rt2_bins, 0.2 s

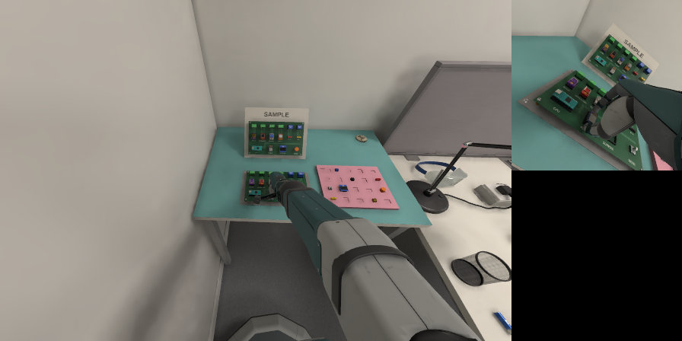R 52 620 36, -10 12 -99, 16 98 10, 16, tips 15 26 125, 15 69 126, 7 44 65. Base. Head 83 49. Camera -51 250 605, 7 65 -76, 99 -11 0

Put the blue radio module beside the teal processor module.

0 128 128 128 128 128 128 195 128 125 128 128 129 127 128 128 132 128 128 128 128 128
